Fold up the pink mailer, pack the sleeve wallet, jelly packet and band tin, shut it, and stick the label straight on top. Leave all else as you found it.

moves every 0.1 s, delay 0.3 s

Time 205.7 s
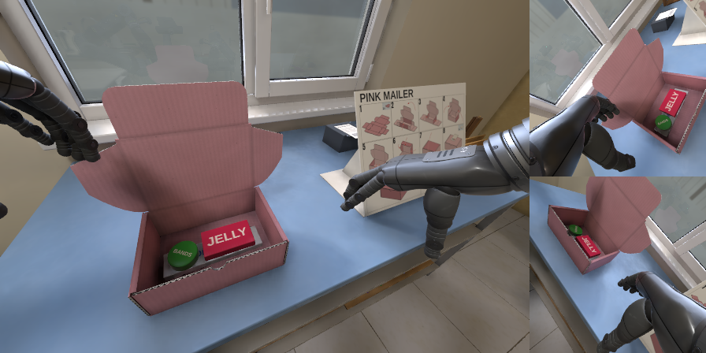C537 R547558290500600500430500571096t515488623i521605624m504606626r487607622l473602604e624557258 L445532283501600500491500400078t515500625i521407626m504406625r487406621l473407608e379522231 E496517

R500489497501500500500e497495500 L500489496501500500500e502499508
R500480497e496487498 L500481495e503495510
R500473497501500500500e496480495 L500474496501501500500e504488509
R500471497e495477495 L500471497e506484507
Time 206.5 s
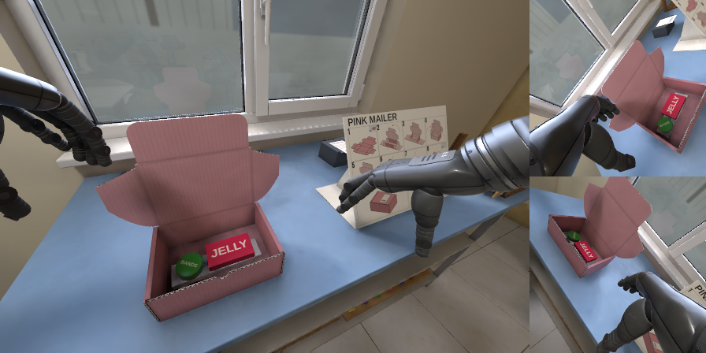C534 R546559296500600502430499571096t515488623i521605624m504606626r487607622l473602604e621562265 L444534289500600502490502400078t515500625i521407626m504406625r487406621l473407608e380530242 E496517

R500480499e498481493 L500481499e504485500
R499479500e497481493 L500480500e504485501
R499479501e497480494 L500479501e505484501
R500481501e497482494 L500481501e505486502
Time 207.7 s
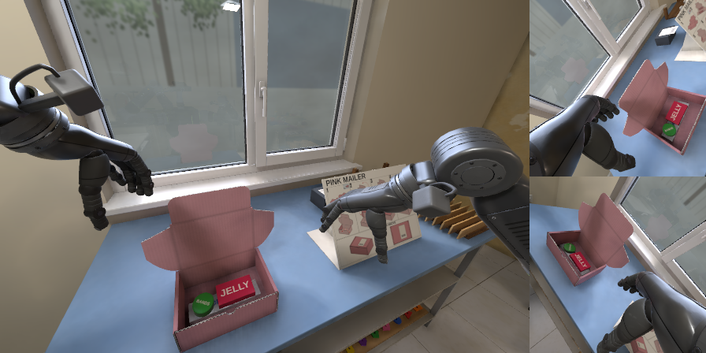C525 R544572318500600500429500571096t515488623i521605624m504606626r487607622l473602604e616574278 L442547311500600500490500400078t515500625i521407626m504406625r487406621l473407608e383548264 E496517

B500496507
B500489522
B501481541
B502474554
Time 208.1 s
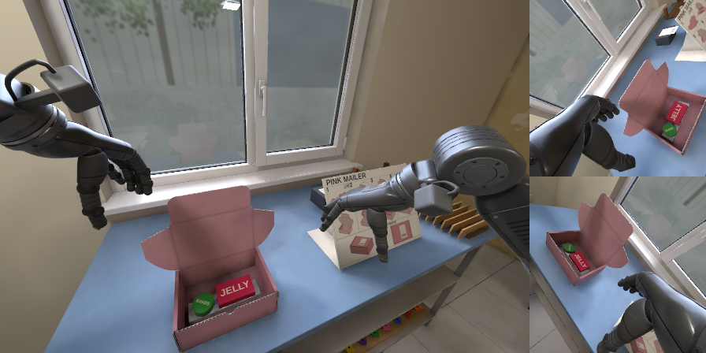C525 R544572318500600500429500571096t515488623i521605624m504606626r487607622l473602604e616574278 L442546310500600500490500400078t515500625i521407626m504406625r487406621l473407608e383548264 E496517

B503470561
B503470563
B502473558
B502478547
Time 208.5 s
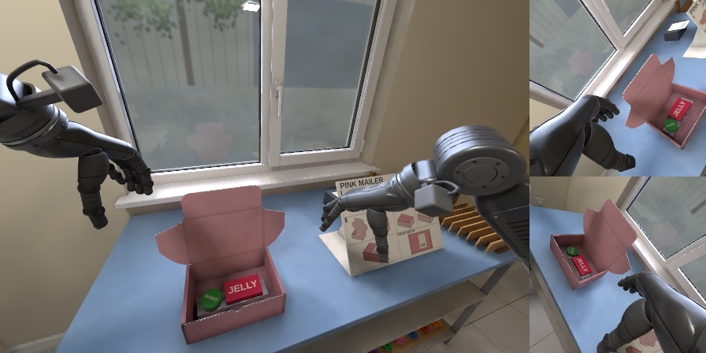C525 R544571318500600500429500571096t515488623i521605624m504606626r487607622l473602604e617574278 L443546310500600500490500400078t515500625i521407626m504406625r487406621l473407608e384547264 E496517

B501486529
B500494512
hold
hold
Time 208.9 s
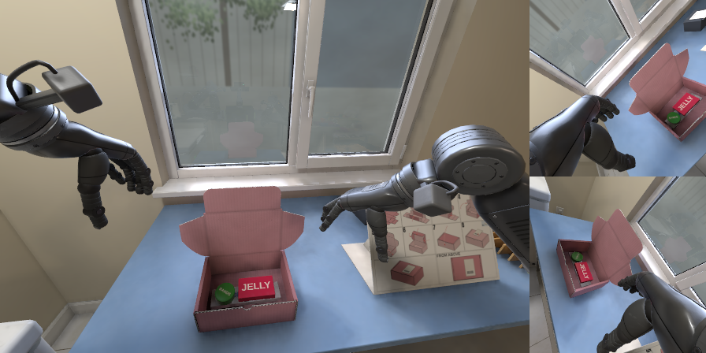C525 R544572318500600500429500571096t515488623i521605624m504606626r487607622l473602604e615574278 L442546310500600500490500400078t515500625i521407626m504406625r487406621l473407608e382548264 E496517

hold
L501499499
hold
hold
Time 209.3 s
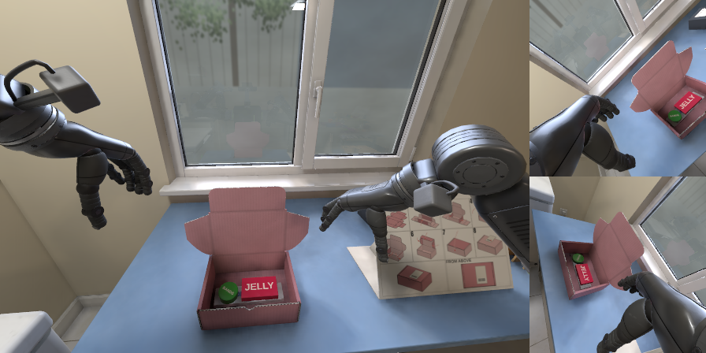C525 R544572318500600500429500571096t515488623i521605624m504606626r487607622l473602604e616574278 L442546310500600500490500400078t515500625i521407626m504406625r487406621l473407608e383548264 E496517

hold
R499499500501498500500i500499500l499500500 L500500500501502500500t500501500i500499500r500501500l499501501
R498501507505489501500t500506501i500494501m500494499r500494500l499494503 L500506505506512499500t500495500i500505500m500506500r500507500l499506502e488507487
R496504514510479503500t500511502i500489501m500488500r500488500l500490505 L500513511512523499500t500489500i500510500m500512500r500513500l500512501e480517478
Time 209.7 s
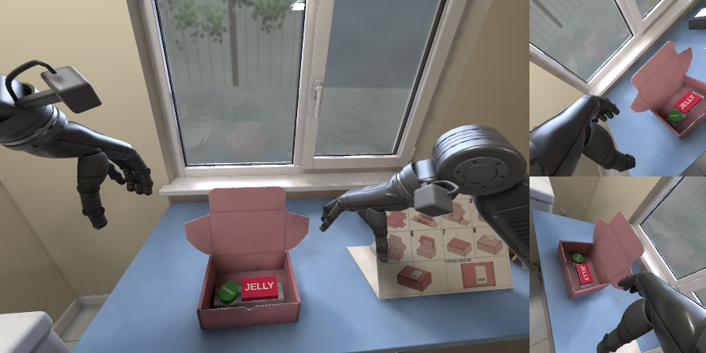C525 R544572318500600500429500571096t515488623i521605624m504606626r487607622l473602604e616574278 L442546310500600500490500400078t515500625i521407626m504406625r487406621l473407608e383548264 E496517

R494506517513473504500t500512501i500492500m500489500r500488500l500488504 L499518514516529498500i500510500m500512500r500513500l500512501e480531479
R495505518513472504500t500513500i500494498m500488500r500488500l500489502 L500518514516530498500t500490500i500510500m500512500r500511500l500505500
R495506519513472503500t500510500i500493499m500488500r500488500l500492501 L500519515516530498500t500490500i500505500m500505500r500505500l500504500
R495506519514472503500t500511500i500490500m500488500r500488500 L500517516517530498500t500497500i500505500m500505500r500503500
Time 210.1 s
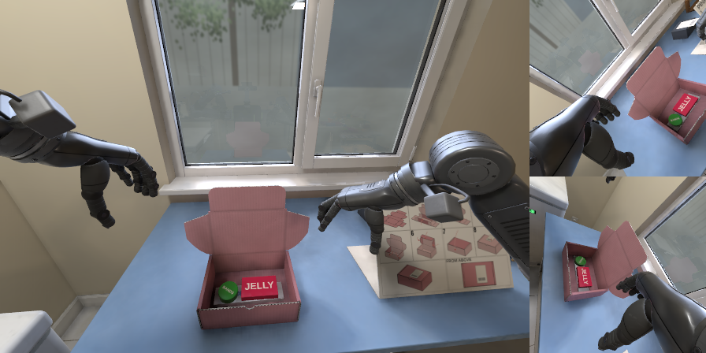C525 R543573322497600509417492555085t515496625i521595627m504597625r487598622l473593608e616576278 L443550314502599511469511405063t515493625i521415626m504415626r487416621l473417609e379551259 E496517

R495506518513472504500t500511500i500488500m500488500r500489500l500496500 L499517515516529498500t500497500i500504500
R496506519513472504500t500502500i500499500m500500499r500496500l499500500 L499518515516530498500i500503500
R497506520513472503500t500507499i500497499m500499499r500496500l500497500 L499519516516530498500t500492499i500505499m500503499
R496507520514472503500t500502500i500496500m500497500r500498500 L499519517516530498500t500498500i500502500m500501500
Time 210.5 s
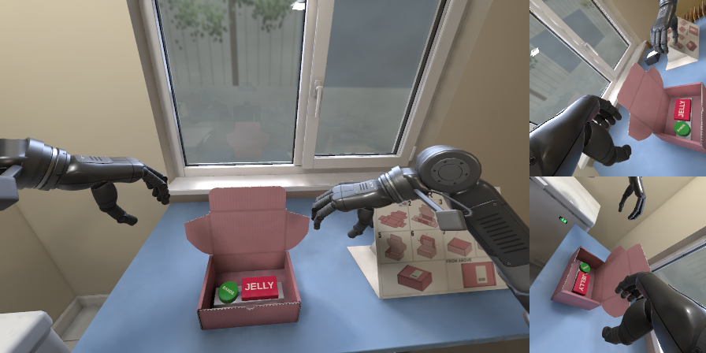C525 R540575330485596524403481515058t515510625i521584626m504583626r487583622l473583610e614583278 L443557321513594530434531432046t515484625i521422626m504424626r488424621l473422609e373564252 E496517

R496506519514472504500t500504500i500495500m500496501 L499518517516530498500i500499500m500499500
R496506519513472504500i500499500m500500501 L499518517516530499500t500502500i500498500
R497506520513472503500t501509499i500496500m500499500 L500519517516530499500
R496506520514473503500t500501500i500499500 L500518517516529499500
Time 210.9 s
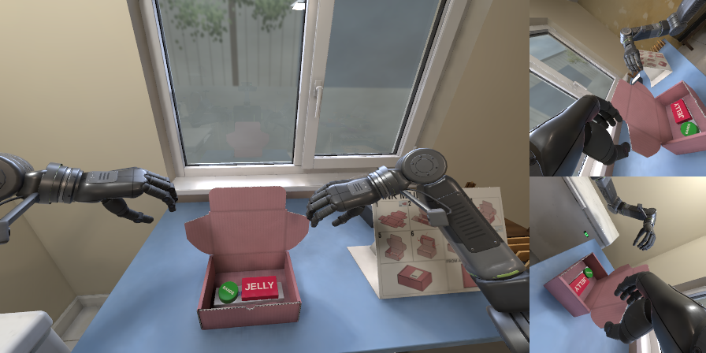C525 R538578339468589532407477472047t515516624i521578625m504579625r487578622l473579610e607587283 L443565329531586541414544473039t515480624i521426626m504426625r488424621l473422609e373575250 E496517

R496506520514472503500t500498500 L500519518516530499500
R496505519513474503500e474479519 L500518518516530499500
R497503512508484502500e485482512 L500518518516530499500e532492536
R500500503503494500500 L500516516516528499500e532485534
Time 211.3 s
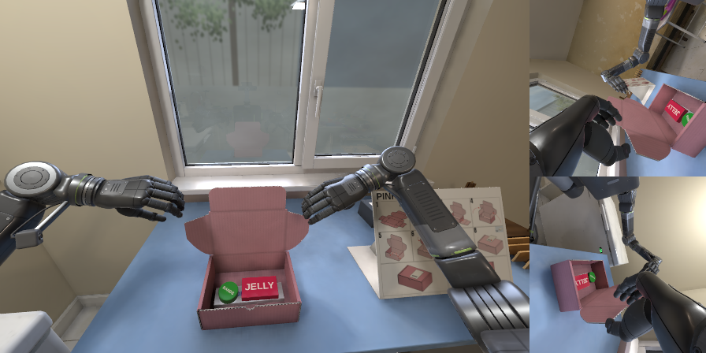C525 R535581348450581531427481434041t515520624i521576625m504577625r487577622l473579610e597587290 L443573336551575542414546521042t515481624i521425625m504425625r488424621l473422609e381585259 E496517

L501509509510517500500
hold
L500499499
L499499499500500501500
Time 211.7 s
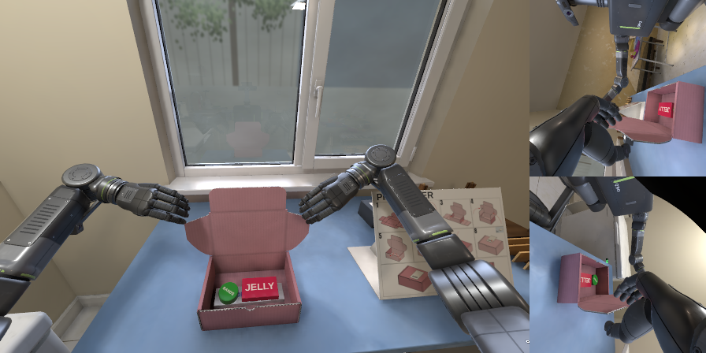C525 R534582352443577527442486420044t515517624i521576625m504577625r487577622l473579610e590581295 L444580343568565533432539562042t515481624i521425625m504424625r488424621l473422609e393584273 E496517

hold
hold
hold
E502509
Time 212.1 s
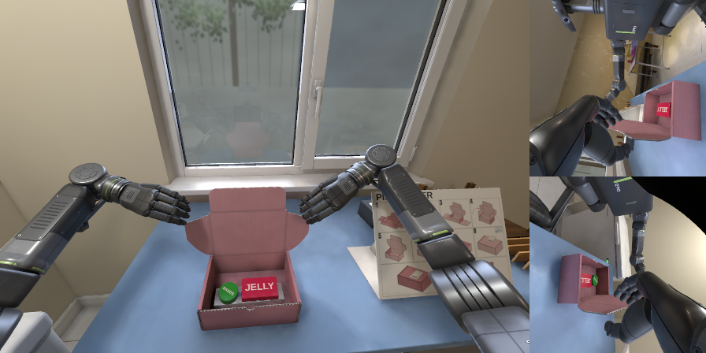C525 R534582352443577528442486420044t515517624i521576625m504577625r487577622l473579610e590581295 L444581344568565532433538564042t515481624i521425625m504424625r488424621l473422609e396583276 E496517

E507533
E514563
E519586
E520589
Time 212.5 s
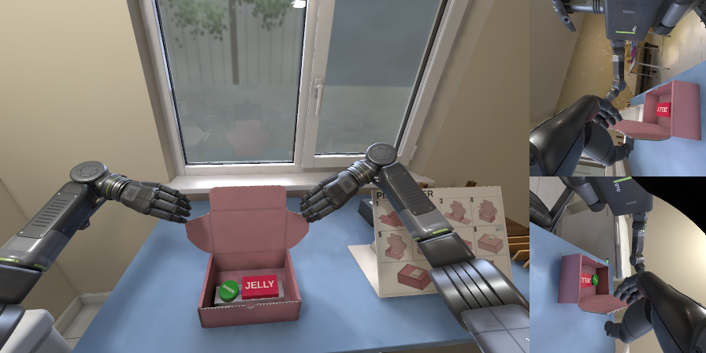C526 R535582352443577528442486420044t515517624i521576625m504577625r487577622l473579610e590581295 L444580344568566532434538565042t515481624i521425625m504424625r488424621l473422609e396582276 E496518

E515570
hold
hold
hold
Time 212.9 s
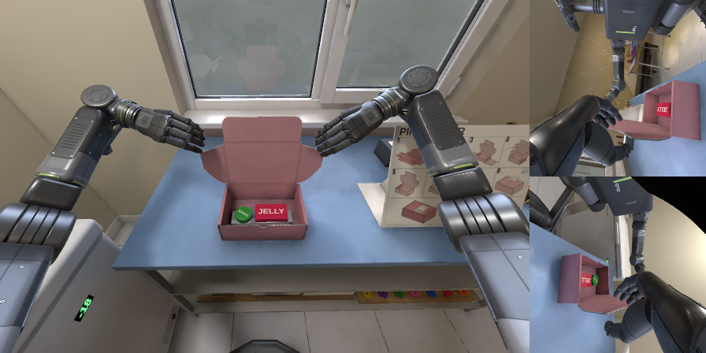C546 R544573351445577532436486424044t515517624i521576625m504577625r487577622l473579610e595572290 L453571349571566527438538569042t515481624i521425625m504424625r488424621l473422609e400573285 E500537

hold
hold
hold
hold
R492508500 L509509499
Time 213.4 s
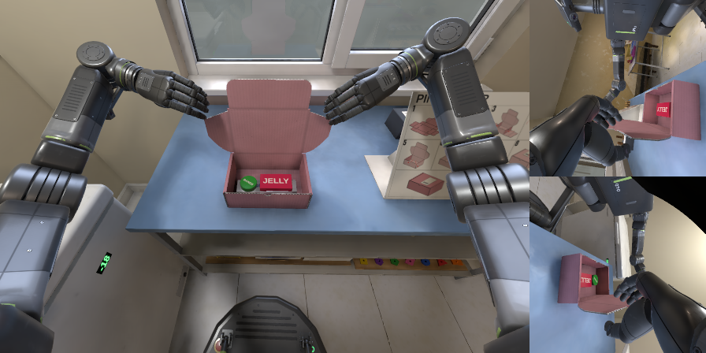C551 R547570351446577533435486426044t515517624i521576625m504577625r487577622l473579610e596569289 L456569351571566526440538570042t515481624i521425625m504424625r488424621l473422609e401571288 E502543

R483518500 L517518499
R478524500 L522524499
R480521499501501501500t500503500i500497500m500497500r500497500l499499500 L521521498501499500500t500497500i500503500m500503500r500502500l500502500
R487513495501506504500t500508500i500492500m500491500r500491500l499494500 L514514494502494502500t500491500i500508500m500509500r500508500l500508500
R495504491500512507500t500512500i500488500m500488500r500488500l500490500 L506505491504489504500t500498500i500503500m500503500r500506500l500506500
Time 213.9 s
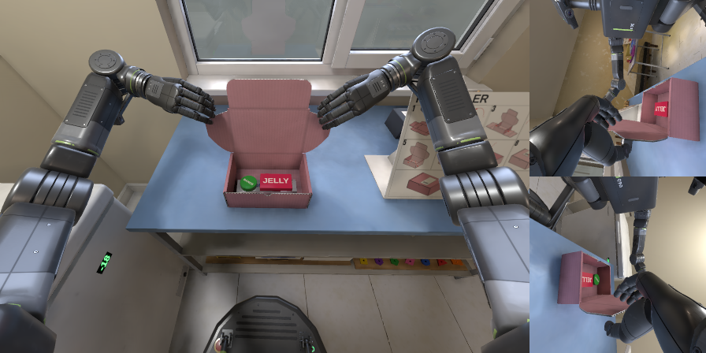C551 R542575351446577533435486426044t515517624i521576625m504577625r487577622l473579610e595572289 L460574351571566525440538570042t515481624i521425625m504424625r488424621l473422609e402573288 E502543

R500499488500515508500t500501500i500499500m500499500r500494500l500493500 L502500489505486505500t500494499i500503499m500501499r500506500l500505500e475507480
R500499488500515508500t501505498i500499499m500501499r500498500l500495500 L502500488505486505500t501489497i500504499m500500499r500501500
R499499488501516506500t501512497i500497499m500501499r500498499l500499500 L503501488504485505500t502482496i500507499m501503499r500502500
R497499488502519504500t502518495i500492498m500497498r500497499l500498499 L504500488504482505500t502484496i500507499
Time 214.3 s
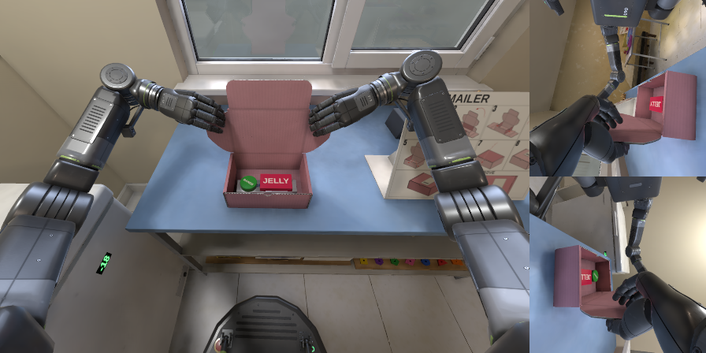C551 R538580349445574539428482434027t515525624i521567625m504567625r487568622l472572610e597580285 L465579350565567535431533565032t515477624i521430625m504430625r488430621l473429609e400579284 E502543

R494500486503522500500m500497499 L507500486504479506500
R490500485503523496500t502513497i500494499m500495500 L510500484503477506500t501488496i499505498m500505499l500505500
R487499486502524496500m500496500l500499500 L513500485502475504500t501489497i499504499m500505499
R484499488501525498500i499496500m500496500 L516501487501475502500i500504499r500503499l501505500
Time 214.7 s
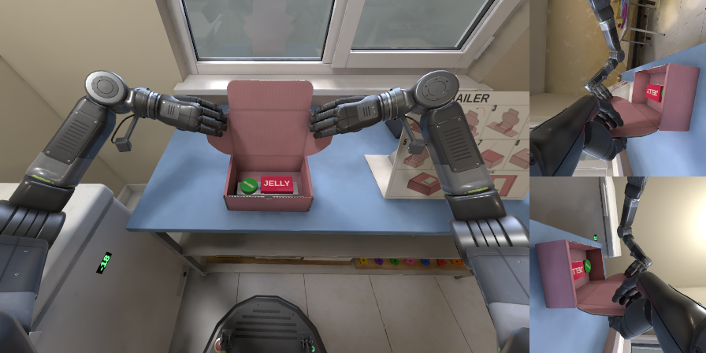C551 R537580346450570552416478450020t515531622i521564624m504569624r487567622l473570609e605588275 L465580347552569550418524551018t516467622i521436624m504432624r487430622l472430609e390581275 E502543

R481500490500525500500t501510497i499496499m500496499 L517501490500475501500t500491497m500503500l502504500
R481500492500525500500i500496499m500496499r500498500l500499500 L518500492500475500500t500492498i500502500m500503500r500502500l502502499
R481499496500526500500t501509497i500497499 L518500495500474500500i500502500l502503499
R483499499500526500500t501507498m500498500 L517500498500474499500t501493498i500502500m500502500l502502499
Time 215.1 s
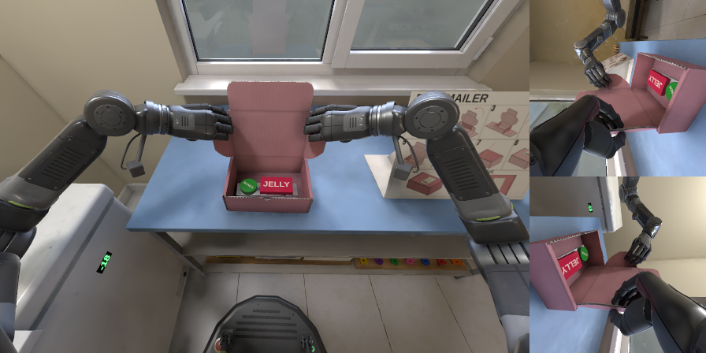C551 R533580341478570568403483485006t516539621i521558623m504563624r487565621l473569609e611590269 L470580342523570568403517516005t516460621i521442623m505437623r487433621l471434610e383578269 E502543

R483499501500526500500t501507498i500497500r500499500 L516499501500474499500t501493498i500504500m500503500r500502500l501501500
R484499502500526500500i500496499m500498500r500499500 L515499503500474500500i500504499
R483499504500526500500t501507498i500495499m500498500r500499500 L515499505500473500500t501493497i500505498m500503499
R484499505500526500500t501509497i500495498m500498500r500499500 L516499505500473500500t501492497i500506498m500503499r500502500
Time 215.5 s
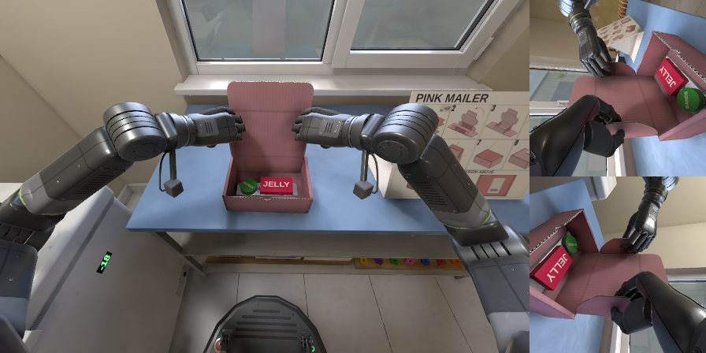C551 R527580340503570571404483521001t516542621i520556623m504559623r487563621l473568609e607592272 L476580340498569572403517481001t516457620i521443623m505439624r487434621l472435609e387579273 E502543

R485499506500526499500m500498500r500499500 L514499506500473500500t501491497
R487498505500524499500t502508497i500496499 L512498505500476501500t501494498i500504499m500501500
R494498501500509499500t501503499i500499500m500500499 L505498501500492501500t501498499i500501499r500499500
R502498497500492499500t501500500i500501501m500501500r500502500l500501500 L497498496500509501500t501500499i500499500m500499500r500498500l500499500
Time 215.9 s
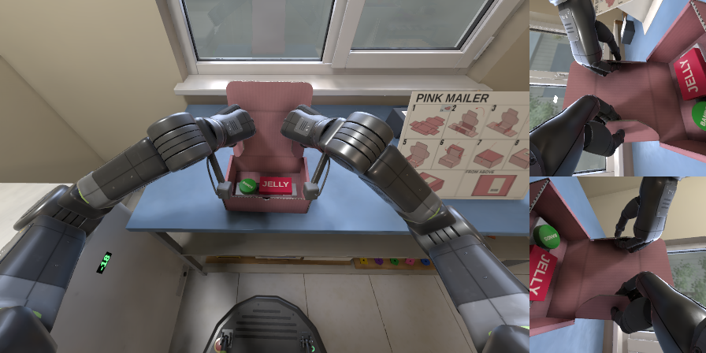C551 R522580342528570566418482554000t515542621i521555623m504558623r487562621l473568609e592594281 L481580342473570566417518447000t516457621i521444623m504441624r487437621l472436609e403584285 E502543

R507498495500483499500t501499500i500502500m500502500r500504500l500502500 L492498494500518501500t501500499i500498500m500498500r500497500l500498500
R508498495500481500500t501498500i500503500m500503500r500504500l500503500 L491498495500520500500t501501499i500497500m500497500r500497500l500497500
R509498496500481500500i500503500m500503500r500504500l500503500 L491498497500520500500t501501500i500497500m500496500r500496500l500497500
R509499497500481500500t501494500i500507500m500506500r500506500l500506500 L491498497499520500500t500507501i500493501m500493501r500494500l500495500e467490480
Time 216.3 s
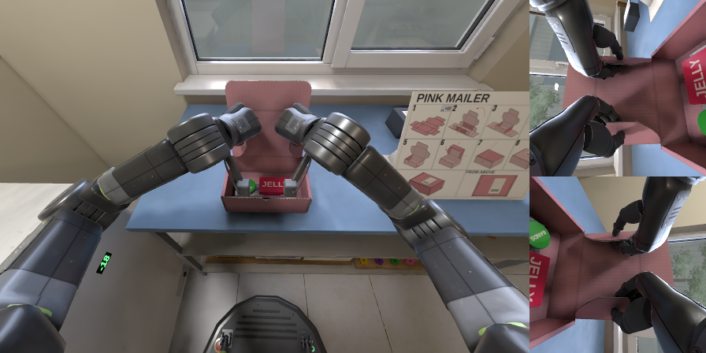C551 R521580342532570564421483559002t514540622i521556624m504558623r487562621l473568609e585594285 L482580342469569565419518443002t515459621i521443623m504441624r487436621l472435609e410584289 E502543

R509499496500481500500t501487501i500510501m500509501r500506501l500507500 L491499497499521500500t500514502i500491501m500492501r500494500l500494500
R509497494500482500500t501491501i500504501m500503501r500499501l499500500 L490496494500519500500t500512502i500496501m500497501r500500501l500499500
R509488487500486500500t501487501i500507501m500506501r500503500l500503500 L490484483500513500500t500517502i500493501m500494501r500496500l500495500
R509479479500491500500t501489501m500504501r500502500l500502500 L491471472500505499500t500519501i500489501m500491500r500492500l500491500
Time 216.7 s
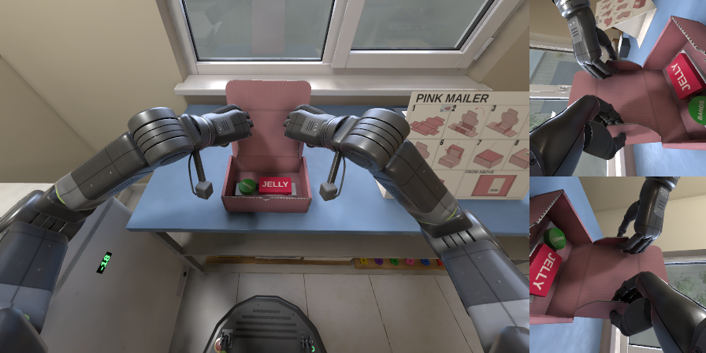C551 R523580341514569571408483535013t515534622i521562624m504564623r487568621l473574609e597594279 L479579341489570571407517469013t516464622i521437624m504435624r487430621l472430609e396582281 E502543

R510472475499496501500t500489501i500510501m500509501r500509500l500506500 L497463470497497497500t500511500m500491500r500493500
R512471477497500502500t499490500i500513500m500513500r500512500l500512500 L504463476494490493500t500502500r500496500
R518473493490506508500t499491500i500514500m500514500r500514500l500513500 L515463489489483488500t500497500
R524476510482512515500r500509500l500507500 L523464499485477484500
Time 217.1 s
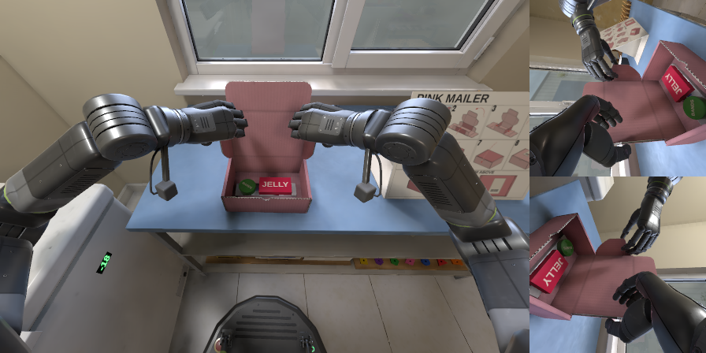C551 R527574335501569572403483518037t516519624i521570625m504571625r487572622l473578609e606590274 L476572333500570572403518483045t515486624i521426625m504426625r487424622l472422609e387576274 E502543

R528480522477515519500l500500501 L527465506484474482500
R530483526477514520500 L527469509485474482500t499497500i500503500m500502500r500503500l500503500
R532482530478514519500 L526473513489473482500t499495500i500505500m500505500r500505500l500505500
R532482533478515519500 L526476518493470482500t500495500
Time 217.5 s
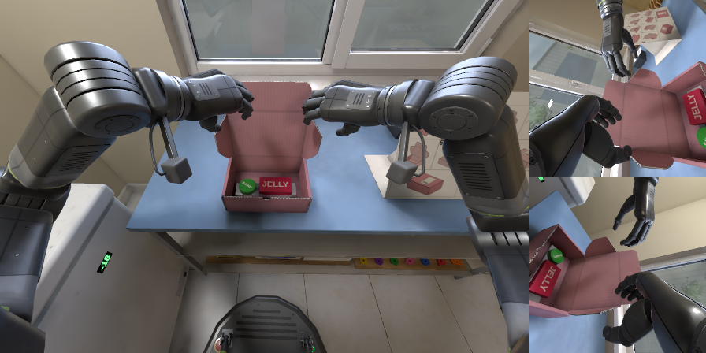C551 R533565333498578562407475529060t515509624i521584625m504585625r487585622l473591609e609584275 L481559329498579561413529460047t516485624i521423625m504423625r487422622l472419609e396569286 E502543

R525487533481513516500 L525481525497469483500m500501500
R515492530486509512500 L525484529498469483500t501490499i500505499m500502500
R506496519493505506500 L524486531499469483500t500499500i500501500m499500500e545482511
L522487529499470485500i500499500e537474507
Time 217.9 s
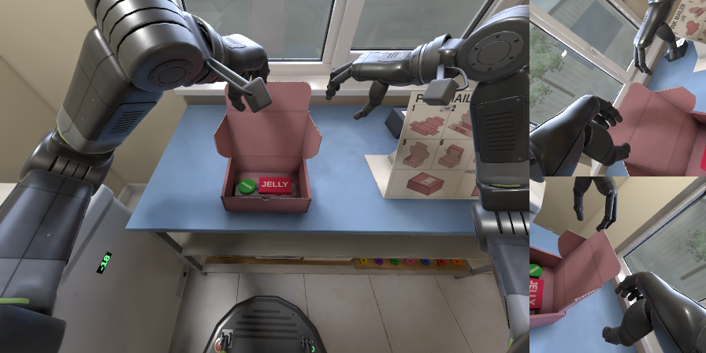C551 R547558346482593531427466560062t515508624i521586625m504586625r487586622l473588609e608579278 L493547336499589545451539422038t515480624i521427625m504427625r487426622l472424609e415561298 E502543

R499498499 L513491518500481490500e522479503
L504495506501493496500
hold
R498499499
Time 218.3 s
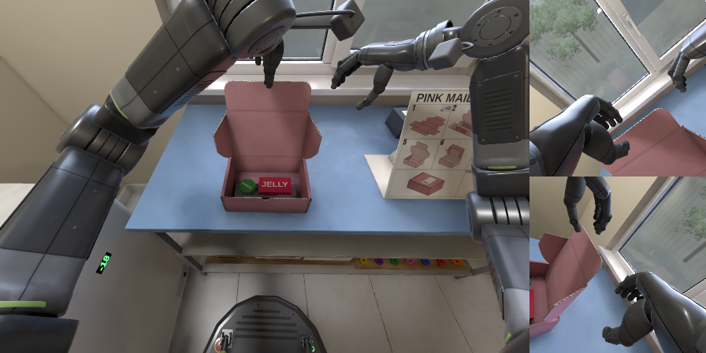C551 R549557352476594523434467567062t515508624i521586625m504586625r487586622l473588609e605576281 L503542348500590543496543410035t515478624i521428625m504427625r487427622l472424609e433552302 E502543

Lm501500500
hold
R499499498 L499501499t500498500i500502500m500503500r500503500l500503500
R498499492499501499500 L498509499t500496500i500505500m500505500r500505500l500506500e494501499
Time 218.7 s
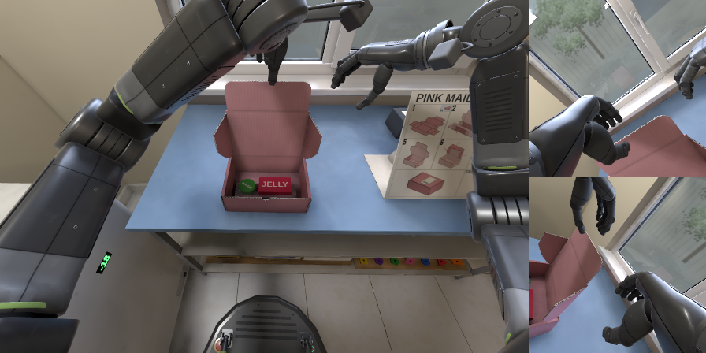C551 R549557352476594524434467567062t515508624i521586625m504586625r487586622l473588609e605576281 L503542349501590543499543410036t515478624i521428625m503427625r487427622l472424609e435550303 E502543

R496499486499502498500 L497519501499501500500t500496500r500505500e489502499
R497499489499502498500 L497525506t500498500i500501500m500501500e489508499
R498499495 L498526509t500493499i500503500m500501500r500505500l501505500e492514499
R499498499 L499516505501500499500t500497500i500505500m500505500
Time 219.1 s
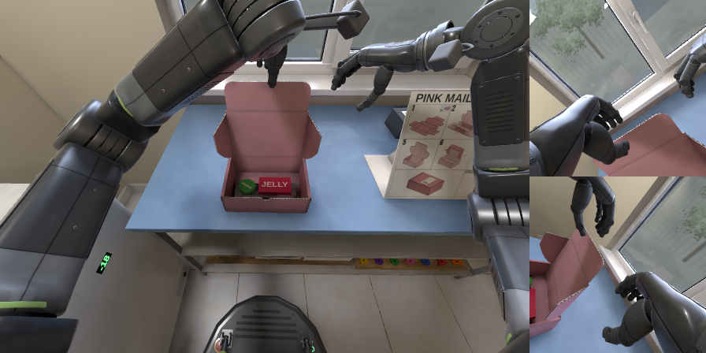C551 R549557350477595523434468568062t515508624i521586625m504586625r487586622l473588609e605576281 L503545349501590543499543410030t515476624i521431625m504431625r487430622l472429609e434551303 E502543

L499506498503500499500t500497500m500505500r500505500l500505500
L499500494505501499500t500498501i500505500m500505500r500505500l500505500
L498499493506501498500t500497500i500505500m500505500r500505500l500505500
L498500490511502497500t500496500i500505500m500505500r500505500l500505500
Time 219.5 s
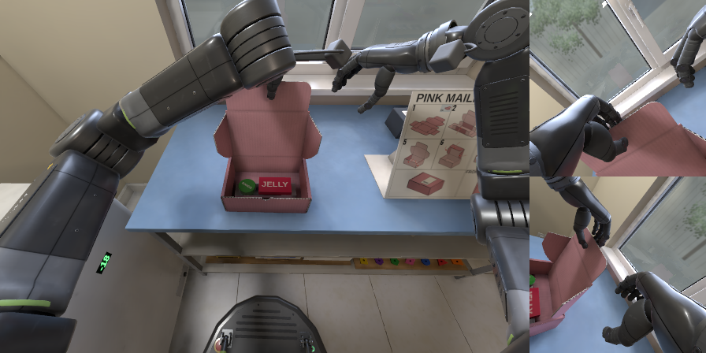C551 R549557348479595523435469569062t515508624i521586625m504586625r487586622l473588609e606576280 L503553351501590543498543410021t515471624i521435625m504434625r487436622l473434609e431554302 E502543

L498503487516503495500t500496500i500505500m500505500r500505500l500505500
L497505484520504494500t500496500i500505500m500505500r500505500l501500500
L497506483521504494500t500501500i500505500m500505500r500505500l500499500
L497510482522504495500i500504500m500505500r500505500e481520492
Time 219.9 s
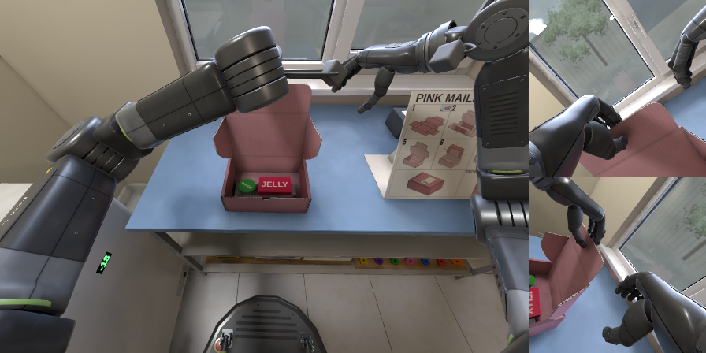C551 R549557348479595523435469569062t515508624i521586625m504586625r487586622l473588609e606576280 L503553349505584555498555416012t515468624i521441625m504441625r487442622l472440609e428557302 E502543

L498513483521504495500i500501499m500505500e481521491
L498517485521505496500t500492498i499507497m500501499r500504500l500501500
L497520487521506496500t501484496i499512496m500501498
L497524489522506496500t502480494i498516495m500502498r501504498l501502499
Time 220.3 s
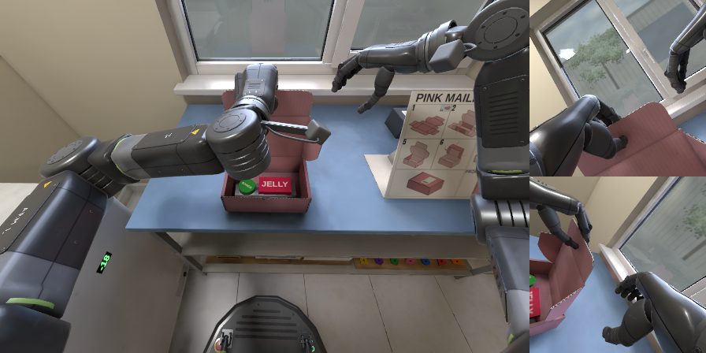C551 R549557349479595523435469569062t515508624i521586625m504586625r487586622l473588609e606576281 L503555343515563577499578437009t516468624i522442627m504447625r487448622l472439609e420565299 E502543

L497527492521506497500t501488496i499512496m500502499r501503498e483526484
L498530494520505498500t500500499i500500499m500501500r500502499l500499500e486523485
L498533496517504498500t499506502i501497501r500503500l499499501e490522486
L499536497t499507502i500497501r500503499l499498501e495521489
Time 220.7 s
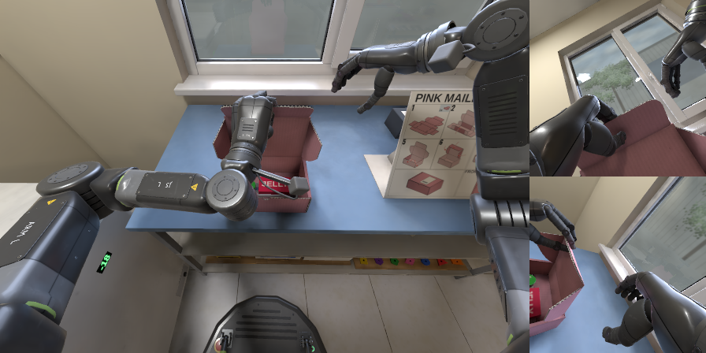C551 R549557349479595523435469569062t515508624i521586625m504586625r487586622l473588609e606576281 L502561338525535590500593464000t516459623i521446625m504447625r487448623l473440609e413576294 E502543

L499535498500501500500i500497501m500503499e499517492
L499534501491500501500t500502500i500497500m500503498r501504498l500498500e500512494
L499532504485500501500m501508496l500498500e500508495
L499510499486500500500t501504499i500492500m502505496r503510494l500493500
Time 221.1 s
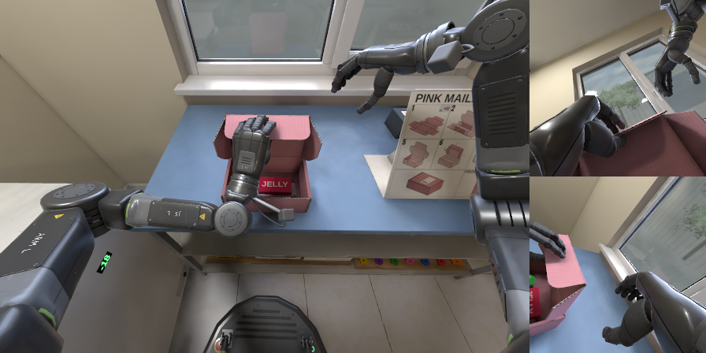C551 R549557349479595523435469569062t515508624i521586625m504586625r487586622l473588609e606576281 L502571335530516594500599483010t515466624i521442626m503441627r486441625l472439610e409584289 E502543

L498474493492500499500t500512500i500488499m501488498r502493496l500489500e501488506
L498453496490499500500t500517500i500484499m500483500r501480498l500486500e502474513
L497451505484500501500t500502500i500500499m500495500r500493500l501500499
L491456507480504506500t500502500i499500500m500496501r500495500l501500499e488466506
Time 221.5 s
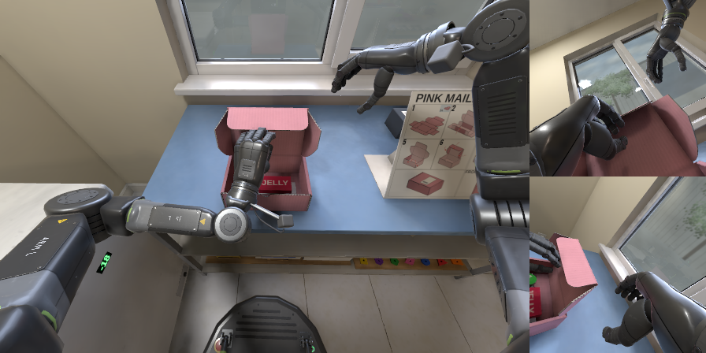C551 R549557349479595523435469569062t515508624i521586625m504586625r487586622l473588609e606576280 L502578335530530591499595469017t515470624i521436626m504442625r487444622l472434610e408587286 E502543

L482463505479509511500t500505500i500496500m500491500r500493500l500495500e473460497
L476468502479512514500t500513500i500487500m500483500r500487500l500489500
L474470500479513515500t500517500i500484500m500482500r500483500l500484500
L473473500479513515500t500502500i500499500m500499500r500496500l500497500
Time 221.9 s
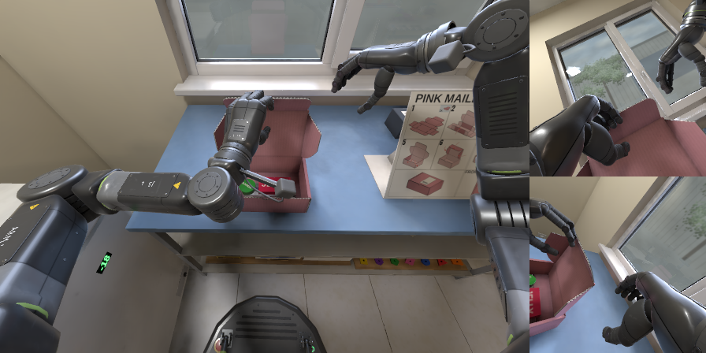C551 R549557349479595523435469569062t515508624i521586625m504586625r487586622l473588609e606576281 L500561336530551581493585449034t515479624i521430625m504430625r488430621l473428609e407575291 E502543

L471479504478515516500t500502500i500499500m500501500r500497500l500498500
L468487511479516515500t500501500i500498500m499500500r500498500l500498499
L466499520483516511500t500502500m500497500
L465512527487516508500
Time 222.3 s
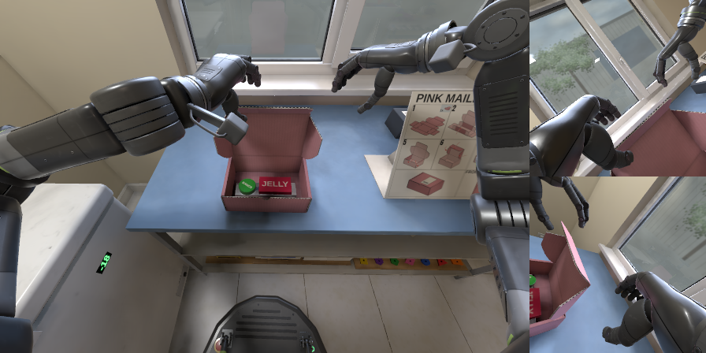C551 R549557349479595523435469569062t515508624i521586625m504586625r487586622l473588609e606576281 L489550336528578556466563430059t515492624i521418626m504416625r488416621l473415610e393555285 E502543

L465520531490516508500t500499500m500499500
L467520530492514507500
L481512517495509504500
L494504505
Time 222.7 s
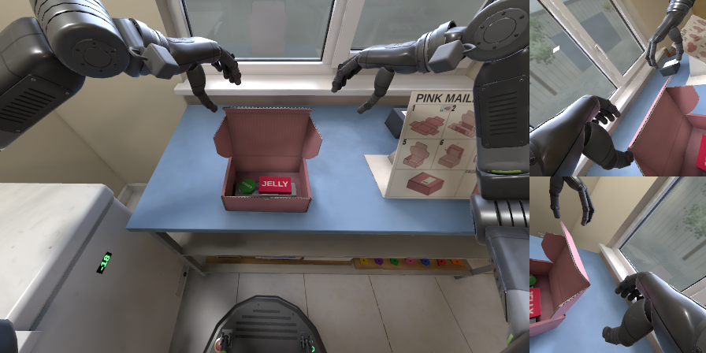C551 R549557349479595523435469569062t515508624i521586625m504586625r487586622l473588609e606576281 L475552344525592530441539429063t515493624i521414626m504415625r488413621l472411609e386548278 E502543

hold
hold
hold
hold
